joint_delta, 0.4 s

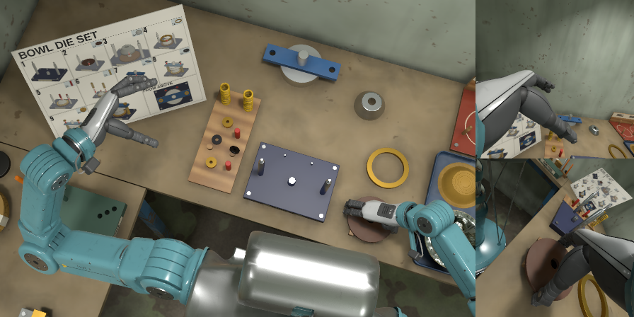R joints 28 49 -42 119 71 -66 -37, 360 -157 16, 0 0 -100, 13 99 0, 96, tips 15 -18 120, 21 112 121, 4 109 124. L joints -8 62 78 132 106 -79 62, 334 362 460, 40 -75 -53, -92 -34 -22, 96, tips 15 12 123, 21 -106 124, 4 -106 125. Torso joints 294. Base. Camera 18 75 1489, 26 9 -96, 30 -95 -1

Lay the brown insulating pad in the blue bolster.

R501501501502501499502500t499506502i500494502m500495501 B500500500
